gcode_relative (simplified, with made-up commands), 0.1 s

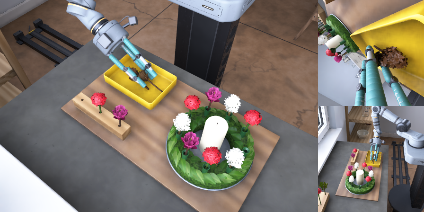R 419 61 50, 1 87 -50, 19 -49 -85, 40. Camera 868 420 681, -48 -34 -81, -59 81 1

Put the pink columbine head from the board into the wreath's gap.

G91 G1 X0.0 Y0.0 Z0.0 A0.0 B0.0 C0.0 S56.2
